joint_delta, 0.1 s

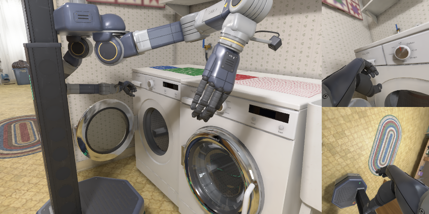R joints 38 104 89 66 -126 -102 5, 174 -586 899, -2 71 -71, -53 -60 -59, 96, tips 15 -12 123, 21 106 124, 4 106 125, -13 107 122, -28 104 102. L joints -31 -38 29 119 116 26 -71, 424 324 716, 74 2 -67, -55 -55 -63, 26, tips 15 -26 124, 21 -67 125, 4 -67 125, -12 -68 121, -28 -70 109. Torso joints 393. Camera -230 -996 1041, 53 80 -28, 83 -55 -1

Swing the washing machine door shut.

L512485601472508391552492t500498500i500505500m500505500r500504500l500504500
